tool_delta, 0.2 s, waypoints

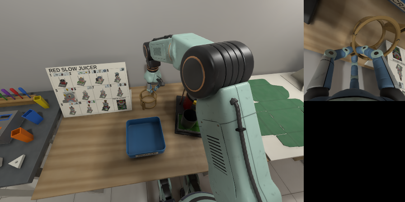R 3 517 509, -1 100 1, -100 -1 -5, 9, tips 0 -13 146, 11 6 146, -11 7 146. Base. Head -8 51. Camera 644, 0 78 63, 100 0 0

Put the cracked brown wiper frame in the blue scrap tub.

R552505483500501500491t500511495i486492491m515490490 B500500500 E501500
